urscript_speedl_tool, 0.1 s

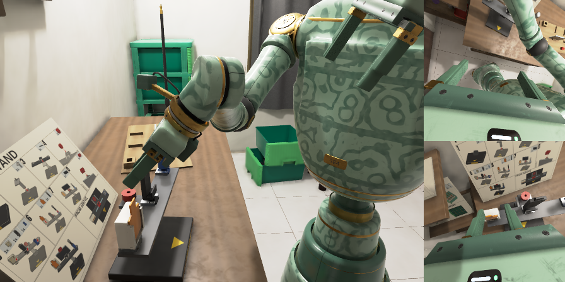R -131 248 442, -66 75 4, 6 0 100, 44. L 212 71 464, -40 90 17, -8 -22 97, 110. Base. Camera 1302, 0 39 92, 100 0 0

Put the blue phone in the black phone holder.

speedl(in_tool([0.139, 0.187, 0.143, -0.11, -0.06, 0.02]), a=5) # right
rq_move(200) # right
speedl(in_tool([0.000, 0.000, 0.000, 0.00, 0.00, 0.00]), a=5) # left
rq_move(0) # left
set_base([0.000, 0.000, 0.00])
